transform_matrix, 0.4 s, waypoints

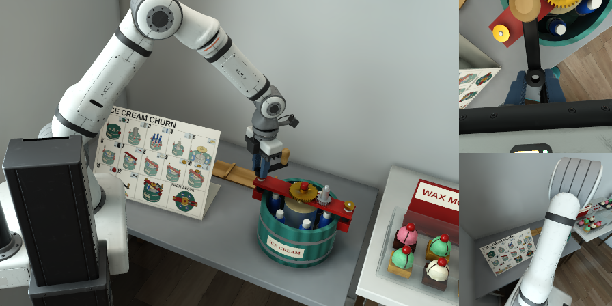R 93 -508 1028, 0 1 -100, -94 -33 0, 27. Base. Camera -898 -158 1852, 78 -20 -59, -21 -98 6
matrix: 0.331 -0.944 0.001 0.093 -0.944 -0.331 0.005 -0.508 -0.005 -0.003 -1.000 1.028; gripper: 0.027
base: 0.000 0.000 0.000

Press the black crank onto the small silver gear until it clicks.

matrix: -0.110 -0.994 -0.002 0.067 -0.994 0.110 -0.005 -0.597 0.005 0.002 -1.000 1.043; gripper: 0.000
